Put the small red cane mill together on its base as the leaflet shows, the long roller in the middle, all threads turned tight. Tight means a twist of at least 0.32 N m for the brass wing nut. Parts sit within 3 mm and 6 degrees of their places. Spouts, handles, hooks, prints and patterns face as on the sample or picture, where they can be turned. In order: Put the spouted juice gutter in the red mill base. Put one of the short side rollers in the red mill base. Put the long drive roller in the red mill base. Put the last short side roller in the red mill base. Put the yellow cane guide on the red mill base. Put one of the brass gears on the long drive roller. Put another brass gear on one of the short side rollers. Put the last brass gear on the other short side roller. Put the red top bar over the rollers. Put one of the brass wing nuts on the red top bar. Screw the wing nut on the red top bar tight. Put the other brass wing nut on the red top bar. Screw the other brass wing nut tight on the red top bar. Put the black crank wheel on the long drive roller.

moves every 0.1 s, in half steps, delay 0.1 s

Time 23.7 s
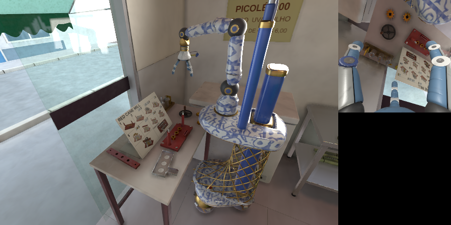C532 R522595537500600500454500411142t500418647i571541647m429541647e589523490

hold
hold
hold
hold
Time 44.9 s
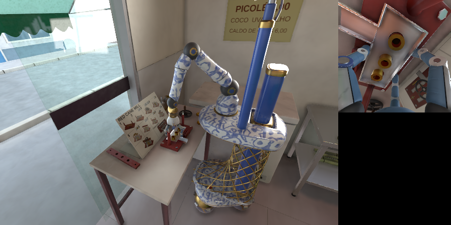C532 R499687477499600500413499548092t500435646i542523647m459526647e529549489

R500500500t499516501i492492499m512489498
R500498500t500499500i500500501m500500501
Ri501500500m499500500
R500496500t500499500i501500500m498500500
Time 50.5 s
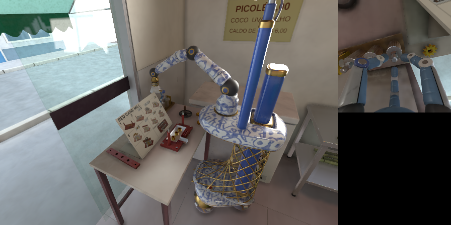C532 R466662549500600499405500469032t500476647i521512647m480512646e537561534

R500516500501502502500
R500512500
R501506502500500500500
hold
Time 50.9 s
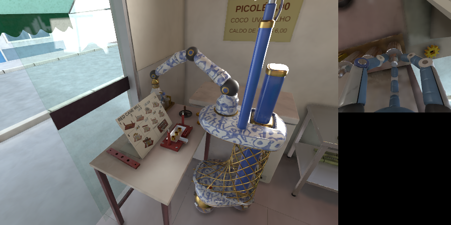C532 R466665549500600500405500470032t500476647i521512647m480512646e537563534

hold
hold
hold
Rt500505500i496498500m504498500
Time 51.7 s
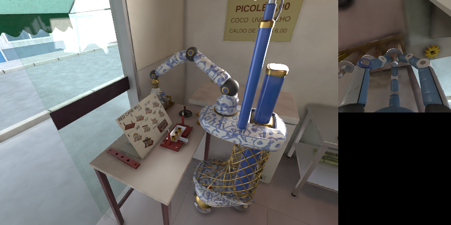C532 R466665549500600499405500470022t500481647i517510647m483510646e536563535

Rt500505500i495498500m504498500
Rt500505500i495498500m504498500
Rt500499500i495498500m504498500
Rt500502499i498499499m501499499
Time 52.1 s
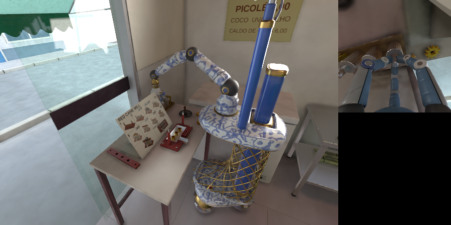C532 R466665549500600499405500470013t500486647i513508647m487508647e536563535

Rt500514493i483490489m516490490
Rt500527484i470482475m530483476
Rt500533475i462478462m538478463
R500496500
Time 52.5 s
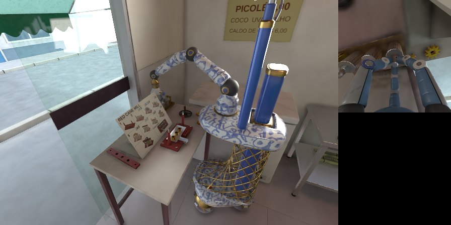C532 R466665549500600499405500470009t500488646i511507646m488507646e536563535

R500492500t500532477
R500482500t500531477
R500470500
R511464500
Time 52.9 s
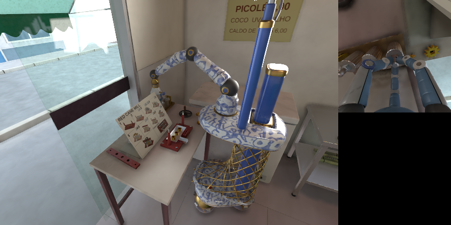C532 R466664549500600499405500470009t500489645i510507646m489507646e537563534

R531460502
R557464502
R579464497
R590466488
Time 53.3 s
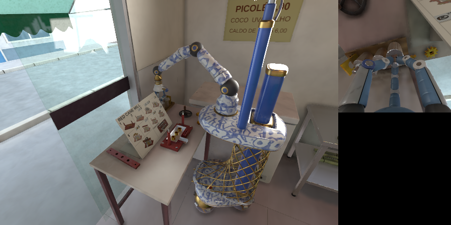C532 R475657549500600500405499470009t500489645i510507646m489507646e543556534

R596464476
R592464461
R582462443
R566462426
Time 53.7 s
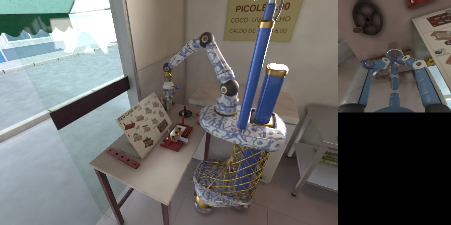C532 R494650543499600500405499470009t500489645i510507646m489507646e557541528

R549466412
R528470401
R512474395
R500480392
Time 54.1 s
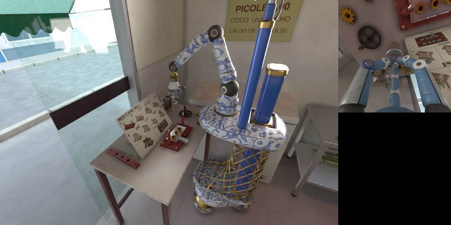C532 R504644524499600500405500470009t500489645i510507646m489507646e567531514

R492484388
R485488389e487498475
R482492390e480504483
R481498393
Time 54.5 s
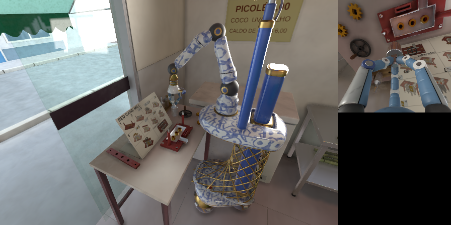C532 R502642501500600500405500470009t500489645i510507646m489507646e566529505

R481504393
R483512394
R487520397
R492526414
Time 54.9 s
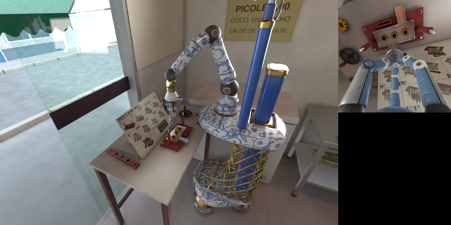C532 R498644478500600500405500470009t500489645i510507646m489507646e559530501

R499530435
R504530459
R504526479t500530478i464477463m537477462
R504522490
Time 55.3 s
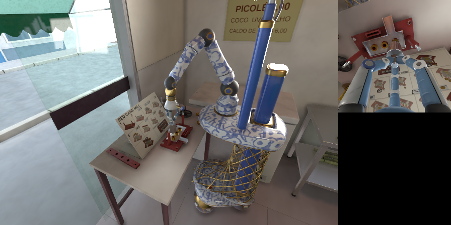C532 R498652466501600500405500470009t500489645i510507646m489507646e550534498

R502514495
R502506499
hold
R500496500
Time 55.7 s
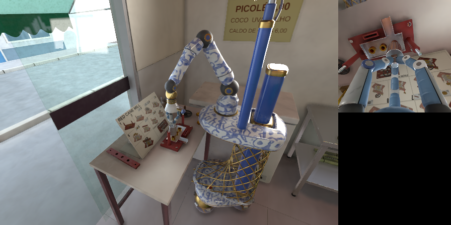C532 R498655465500600500405500470009t500489645i510506646m489507646e547536497

hold
hold
hold
hold
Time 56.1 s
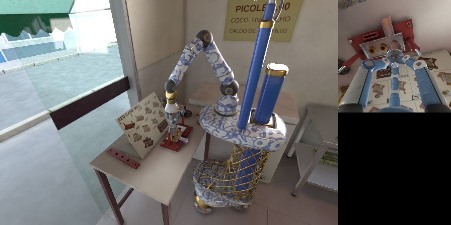C532 R498655465500600499405500470009t500489645i510506646m489507646e547536497

hold
R503498501
R504500500501502502500
R504502498501504502500
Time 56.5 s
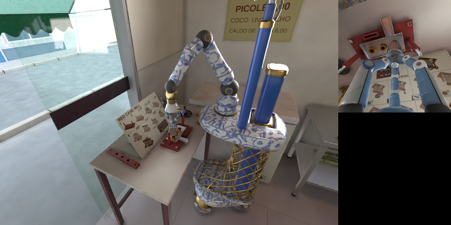C532 R499655465500600500405500470009t500489645i510506646m489507646e547536497

R502504499501504502500
R502506499
R500504500
R500504500
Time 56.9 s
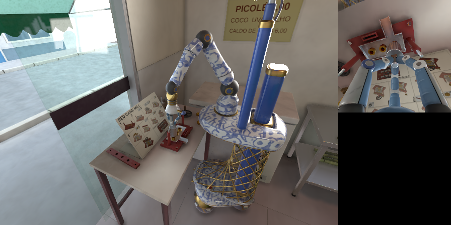C532 R499657464499600500404499472009t500489645i510506646m489507646e547536496

R501506502
R503510501
R502512499
R500510500
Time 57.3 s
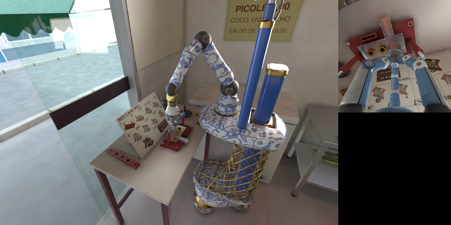C532 R499660465499600500404499472009t500489645i510506646m489507646e545537496

R500506500
hold
hold
R500498500
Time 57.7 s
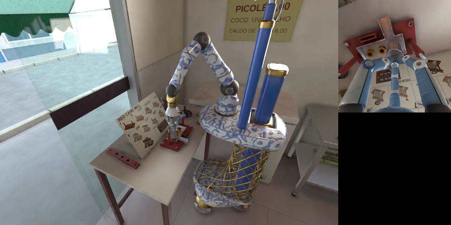C532 R499662464499600500404499472009t500489645i510506646m489507646e544538496

hold
hold
R500502500t500516491i479487485m522486485
R500500500t500501500i499500500m501500500
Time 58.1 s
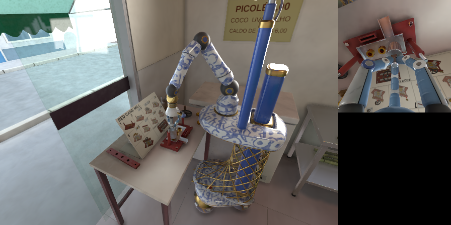C532 R499662464499600500404499472009t500488645i510506646m489507646e544538496

Rt500499500i501500500m499500500
R501496502t500499500i501501500m499501500
R501486502t500499499i501501499m499501499
R501474502t500498499i501501499m499501499
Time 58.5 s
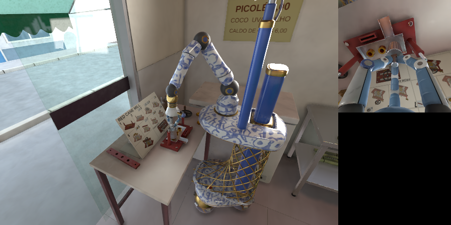C532 R499661465499600500404499472014t500486646i513508647m486509646e544538496

R494464516t500491500i508504500m493504500
R489458535t500491500i508504500
R482454560t500493501m494502501
R479454578i503501500
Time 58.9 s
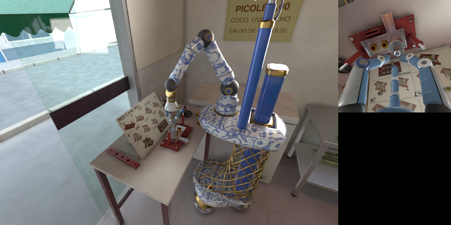C532 R497653470499600500404499472029t500477646i519511646m481512646e549535498

R480458591m499500500
R484464600499498498500
R488472605
R491480606e520502537
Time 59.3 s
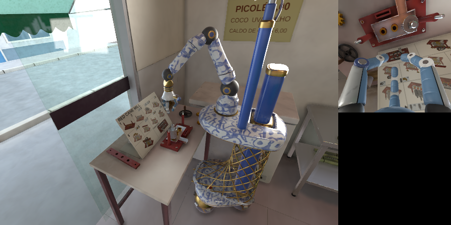C532 R493644490499600499404499471032t500476647i521512646m479512646e556532505

R495488606502500499500e513506540
R494494609
R491502608502498499500
R489506607
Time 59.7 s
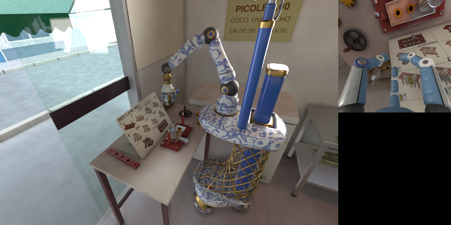C532 R491642513500600499404499471032t500476647i521512646m479512646e559533513

R484510607
R479512604
R475514604
R470514604
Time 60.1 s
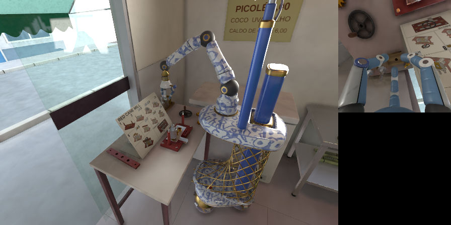C532 R487645536500600499405500470032t500476647i521512646m479512646e557539524

R464514600502498499500
R463514592
R467514575
R472512557
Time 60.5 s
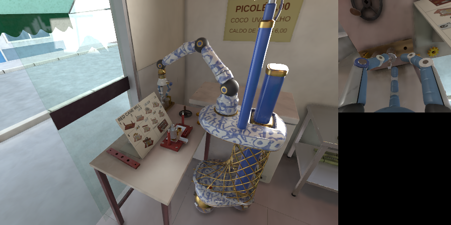C532 R480648557501600499405501469032t500476647i521512646m479512646e551550534

R478510540
R483510527
R487510516
R493510509
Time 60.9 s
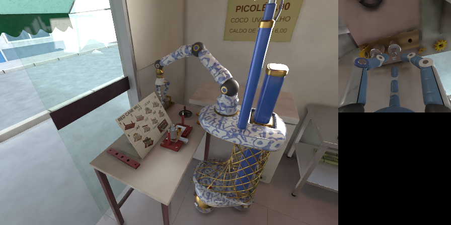C532 R476650565501600500405501469032t500476647i521512646m479512646e547557539

R497506503
hold
R500500500
hold
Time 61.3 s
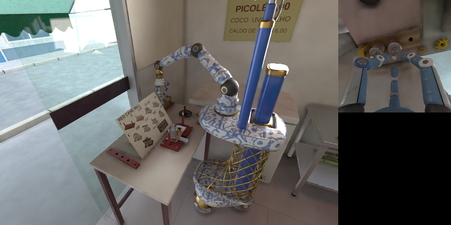C532 R475651566500600500405500469032t500476647i521512646m479512646e546558539

hold
R500508500
R500518500
R498528501e498516512
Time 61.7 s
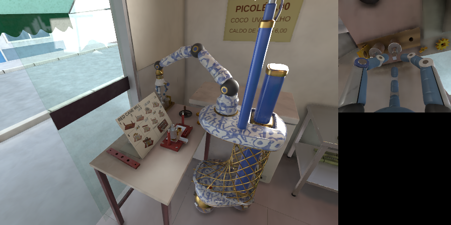C532 R475653566500600500405500469032t500476647i521512646m479512646e545559539

R498534501501502502500
R500536500
R500534500
R500528500
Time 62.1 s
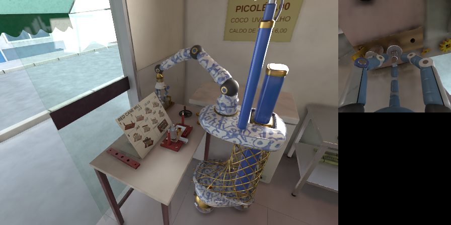C532 R475660566500600500405500470032t500476647i521512646m479512646e545562541

R500522500
R500516500
R500512500
hold
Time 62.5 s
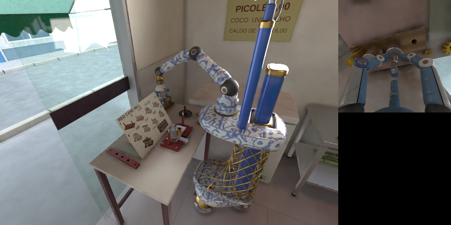C532 R475665566500600500405500470032t500476647i521512646m479512646e543564542

hold
hold
hold
hold
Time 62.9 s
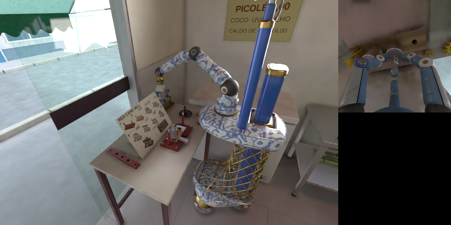C532 R475665566500600500405500470032t500476647i521512646m479512646e543564542

Rt500505500i496498500m504498500
hold
Rt500505500
Rt500505500i496498500m504498500
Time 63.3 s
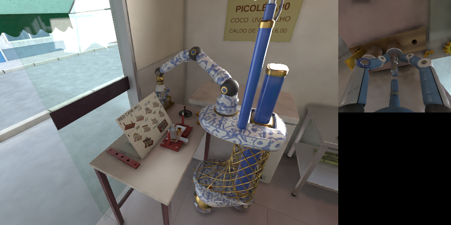C532 R475665566500600500405500470025t500480647i518510646m482510646e543564542

Rt500505500m504498500
Rt500505500i496498500m504498500
Rt500501500i496498500m504498500
Ri496498500m504498500
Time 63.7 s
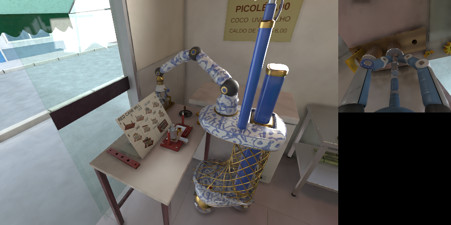C532 R475665566500600500405500470015t500485647i514508646m486508646e543564542

Ri498499500m504497500
Rt500507497i492496496m508495496
Rt500521489i477487484m523487483
Rt500530480i466480469m534481468
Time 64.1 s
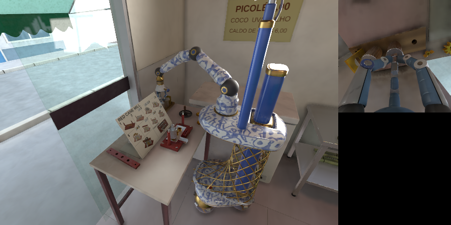C532 R475665566500600500405500470012t500486646i512507646m489506647e543564542

R500498500t500524485i471483477m528484476
R500492500i472483478m527484478
R500482500
R500468500t500525483i469481473m530482473
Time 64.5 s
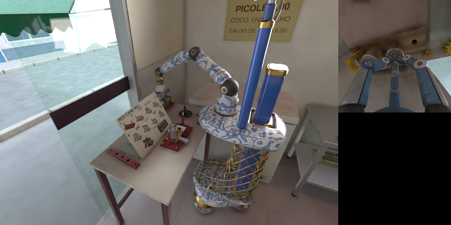C532 R475665566500600500405500470009t500488646i512507646m490506646e543564542

R509462492t500528481i466480469m533481469
R521458478500498500500t500531477i463478464m536479464
R537458458500496500500
R550458438500494500500
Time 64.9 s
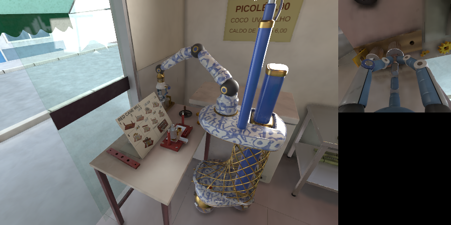C532 R477658563499600500405500469009t500488645i511507645m490506645e546559540

R558460421497492499500
R559462414497490499500
R555466409499490498500
R551472405499488498500
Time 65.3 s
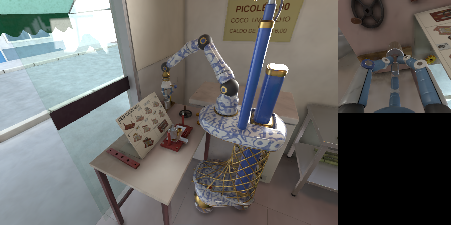C532 R489650546499600500407499463009t500488645i511507645m490506645e556545532

R543476397499488498500
R532480395497488499500
R522484393497486499500e513478460
R511488389497486499500
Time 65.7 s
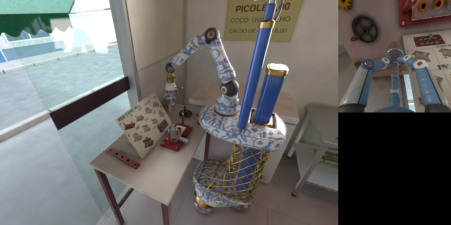C532 R498646524499600500411500455009t500488645i511507645m490506645e563535519

R506490387499488498500
R502486386499488498500
R503482388497488499500
R507480393497490499500
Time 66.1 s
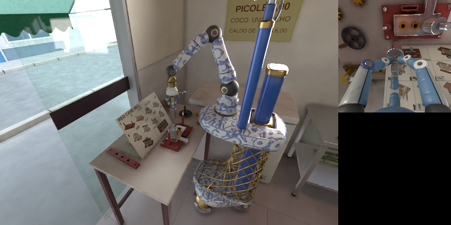C532 R499644501500600501415500447009t500488645i511507645m490506645e563531510

R511478404498492501500
R515480422498492501500
R515486444t500530478m536480465
R513492460
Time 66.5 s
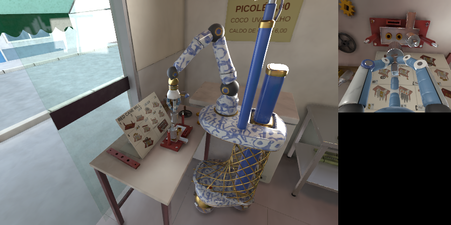C532 R502641482500600500418500442009t500488645i511507645m490506645e564529502

R510496472
R508502483
R503502492
R501500497
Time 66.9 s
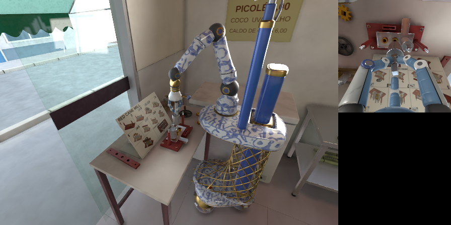C532 R504641476500600500418500442009t500488645i511507645m490506645e564528500

R500496500500498500500
hold
hold
hold
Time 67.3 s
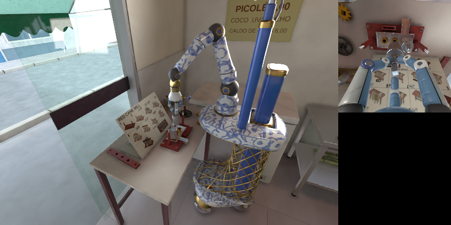C532 R504641476500600500419500441009t500488645i511507645m490506645e564528500

R501506502497496499500
R501516502497492499500
R501530502499492498500
R501538502
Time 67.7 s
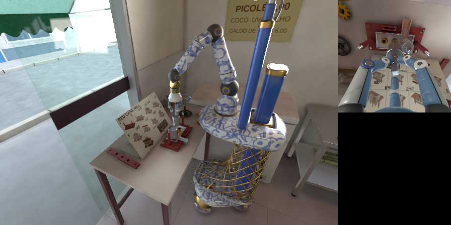C532 R504644476501600498421500438009t500488645i511507645m490506645e562529502

R500540500500500500500
R500536500
R500528500
R500520500
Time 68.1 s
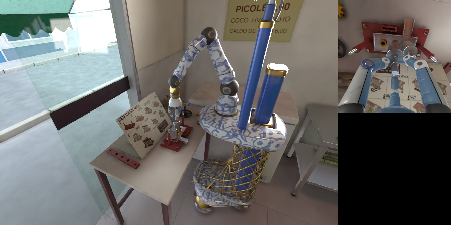C532 R504654477502600499422500438009t500488645i511507645m490506645e555533504

R502512499
R502506499
hold
hold
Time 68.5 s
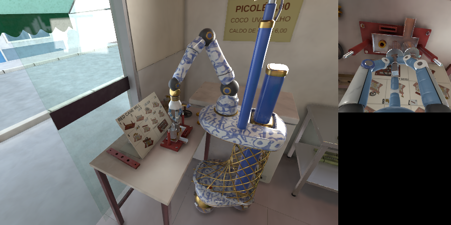C532 R504657476501600499422500438009t500488645i511507645m490506645e552534504

R501496502
hold
Ri463477463m536481465
hold
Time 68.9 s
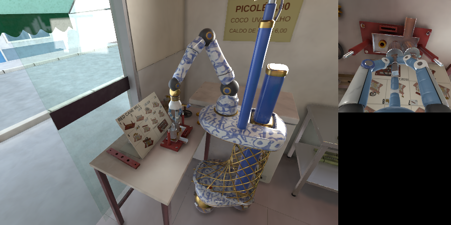C532 R504657477501600499422500438009t500488645i511507645m490506645e552534504

hold
R502498499
R502502499499500503500
R502506499
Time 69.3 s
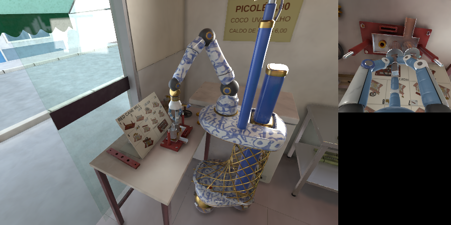C532 R504657477501600498422500438009t500488645i511507645m490506645e552534504

R500508500
R500510500
R500510500
R500510500
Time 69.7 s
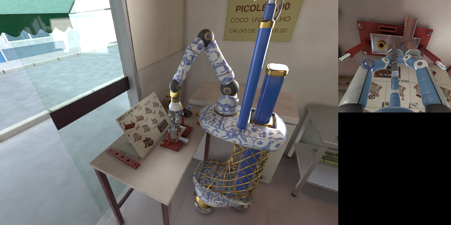C532 R505660476500600498422499438009t500488645i511507645m490506645e551535504

R500508500
hold
hold
hold
